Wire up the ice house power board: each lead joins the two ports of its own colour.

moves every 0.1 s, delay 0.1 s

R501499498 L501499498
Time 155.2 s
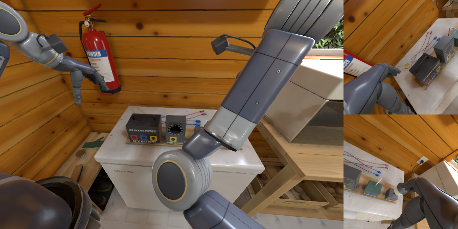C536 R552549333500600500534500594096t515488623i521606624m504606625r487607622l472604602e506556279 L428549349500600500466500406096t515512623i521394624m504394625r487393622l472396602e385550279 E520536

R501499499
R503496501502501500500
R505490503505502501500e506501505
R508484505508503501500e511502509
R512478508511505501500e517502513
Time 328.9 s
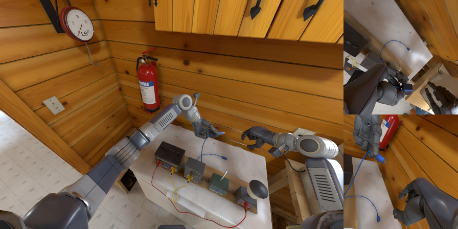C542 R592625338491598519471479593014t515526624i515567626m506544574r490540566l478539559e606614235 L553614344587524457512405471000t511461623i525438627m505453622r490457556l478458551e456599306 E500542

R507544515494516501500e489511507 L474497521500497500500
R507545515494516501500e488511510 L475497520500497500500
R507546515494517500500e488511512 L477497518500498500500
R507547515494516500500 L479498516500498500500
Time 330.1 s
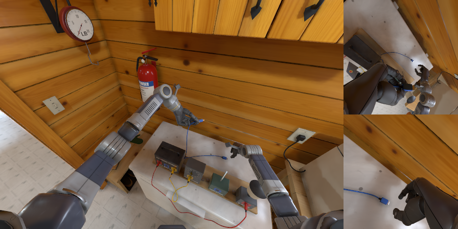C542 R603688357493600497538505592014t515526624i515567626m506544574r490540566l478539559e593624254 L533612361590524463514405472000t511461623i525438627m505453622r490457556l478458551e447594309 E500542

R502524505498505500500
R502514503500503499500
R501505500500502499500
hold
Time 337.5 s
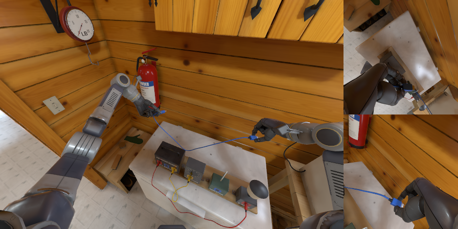C542 R591604330486598512504488599004t515533624i516559625m507545563r490542556l478542551e612608241 L483605372591530472523406475000t511461623i525438627m505453622r490457556l478458551e424590307 E500542

hold
hold
hold
hold
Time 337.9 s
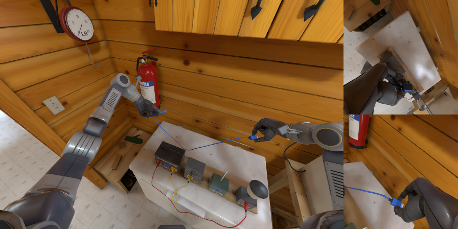C542 R591604330486598512504488599004t515533624i516559625m507545563r490542556l478542551e612608241 L483605372591530472523406475000t511461623i525438627m505453622r490457556l478458551e424590307 E500542

hold
hold
B495497493
B487491482
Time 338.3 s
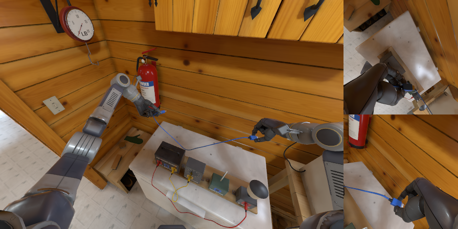C542 R591604330486598512504488599004t515533624i516559625m507545563r490542556l478542551e612608241 L483605372591530472523406475000t511461623i525438627m505453622r490457556l478458551e424590307 E500542

B477485469
B468480457
B460475446
B454472438
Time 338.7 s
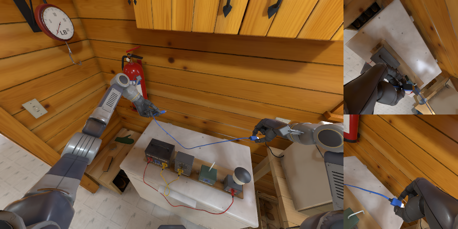C542 R591603328486598512504488599004t515533624i516559625m507545563r490542556l478542551e611608243 L484606371591529472522406475000t511460623i525438627m505453622r490457556l478458551e422590305 E500542

L501499497 B450470432
B447468428
B445467426
B445468427
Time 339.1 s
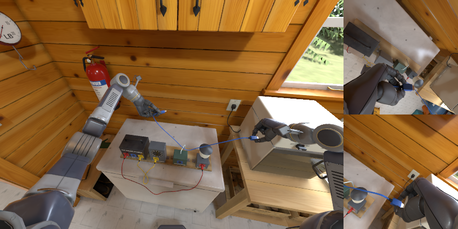C542 R590604329485598512504488599004t515533624i516559625m507545563r490542556l478542551e608608246 L483605371591530471523406475000t511460623i525438627m505453622r490457556l478458551e418590307 E500542

B448470429
B452472434
B457474442
B464477451
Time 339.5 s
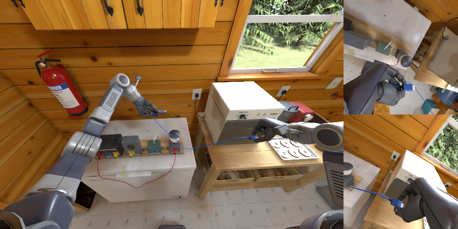C542 R590604330485598513504488599004t515533624i516559625m507545563r490542556l478542551e608608247 L482605372591530472523406475000t511460623i525438627m505453622r490457556l478458551e419590308 E500542

B473482462
B482488474
B491494487
hold
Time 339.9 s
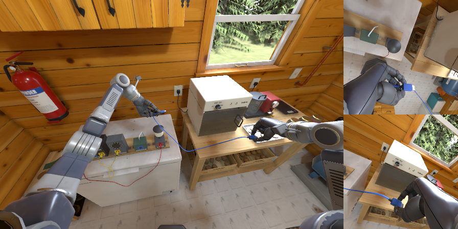C542 R590604331485598513504488599004t515533624i516559625m507545563r490542556l478542551e610608244 L482605373591530472523406475000t511460623i525438627m505453622r490457556l478458551e421589309 E500542

hold
hold
hold
hold
